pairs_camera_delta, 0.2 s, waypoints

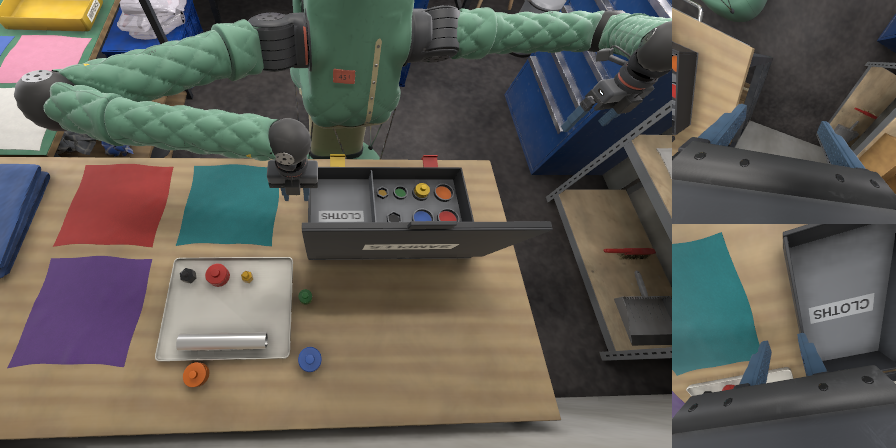R -101 -72 809, -4 42 91, 100 0 5, 38. L 633 -255 801, -4 42 91, 97 -18 13, 100. Base. Camera 825, 4 -42 -91

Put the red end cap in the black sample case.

R: position x=-50 y=+8 z=-6 rotation rx=+0.1 ry=+0.2 rz=+0.1 | L: position x=+1 y=+0 z=+0 | base forward=+0 left=+0 turn_left=+0.0
